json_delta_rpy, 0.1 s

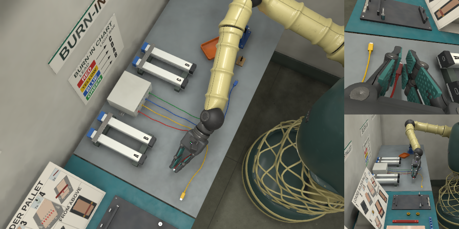R 589 370 76, 25 78 -57, 95 -30 0, 12. Camera 490 598 1307, 15 -31 -94, -92 -40 -2

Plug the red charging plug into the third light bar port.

{"arm": {"position": {"x": 2.0, "y": -20.4, "z": 5.2}, "rotation": {"roll": -0.1, "pitch": 0.4, "yaw": -3.9}, "grip": 0.00}}
